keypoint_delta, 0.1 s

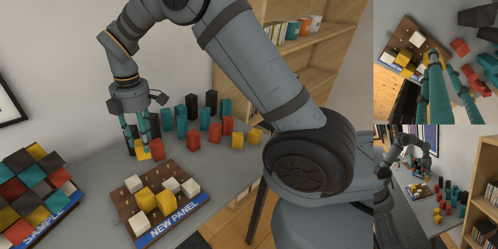R -161 391 469, 0 100 0, -53 0 85, 51. Base. Camera 557, -3 57 82, 100 5 0

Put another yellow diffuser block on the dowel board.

R479514454497500521505500480 B500500500
